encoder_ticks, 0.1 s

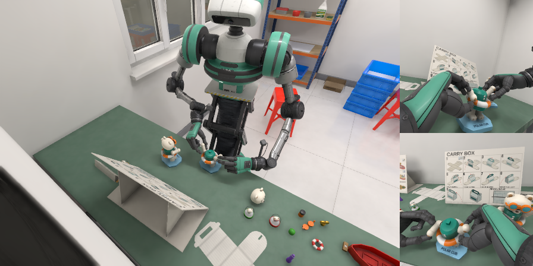R joints 0 31 -43 126 -11 -55 91, 397 -13 908, 26 59 -76, 94 -32 8, 14, tips 15 26 124, 15 67 126, 7 43 74, -10 40 66, -21 39 60. L joints -1 28 -17 83 139 -56 -66, 409 93 899, -2 -96 -27, -79 18 -59, 22, tips 15 -28 124, 24 -66 125, 6 -65 125, -10 -40 67, -21 -39 60. Torso joints 340. Base. Camera 983 248 1619, -66 -31 -68, -40 92 -2
2053,2405,1561,3481,1918,1419,3085,14,15,26,124,15,67,126,7,43,74,-10,40,66,-21,39,60,2042,2365,1860,2990,3629,1410,1296,22,15,-28,124,24,-66,125,6,-65,125,-10,-40,67,-21,-39,60,340,0,0,2048

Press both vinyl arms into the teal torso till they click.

2053,2403,1560,3480,1917,1419,3085,15,15,25,125,15,68,126,6,43,74,-10,40,66,-21,39,60,2043,2364,1859,2990,3628,1411,1295,22,15,-28,124,24,-66,125,6,-65,126,-10,-40,66,-22,-40,60,340,0,0,2048
